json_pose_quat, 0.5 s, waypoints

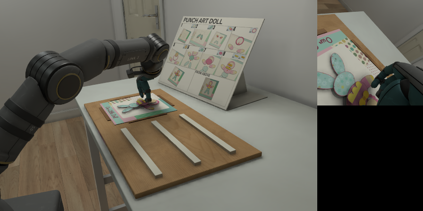R 459 375 810, 0 1 -100, -14 99 1, 22, tips 13 15 91, 13 63 92, 5 37 62. Camera 334 -497 1129, 18 91 -36, 97 -22 -7
{"arm": {"position": [0.459, 0.375, 0.810], "rotation": [0.000, -0.069, 0.998, 0.004], "gripper": 0.022, "thumb": [0.013, 0.015, 0.091], "index": [0.013, 0.063, 0.092], "middle": [0.005, 0.037, 0.062]}}

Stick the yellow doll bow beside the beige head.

{"arm": {"position": [0.462, 0.352, 0.811], "rotation": [0.003, -0.070, 0.997, -0.034], "index": [0.013, 0.063, 0.091]}}
